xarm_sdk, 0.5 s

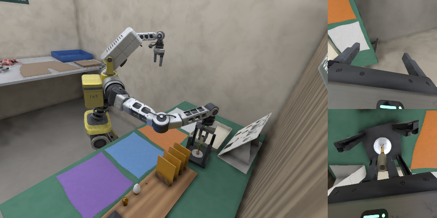R 501 -490 975, 0 0 -100, -60 80 0, 22. L 453 190 1242, 0 0 -100, 0 100 0, 110. Base. Camera -99 -1059 1596, 41 76 -50, 91 -41 13
right.set_servo_cartesian([500.7, -489.6, 974.6, -180.0, 0.0, -143.4])
right.set_gripper_position(173)
left.set_servo_cartesian([452.9, 189.7, 1242.4, -180.0, 0.0, -179.9])
left.set_gripper_position(850)
base.move(0.0, 0.0, 0.0)

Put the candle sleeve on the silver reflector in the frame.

right.set_servo_cartesian([500.0, -489.8, 967.1, -180.0, 0.1, -143.4])
right.set_gripper_position(126)
left.set_servo_cartesian([452.8, 189.9, 1242.3, -180.0, 0.0, -179.9])
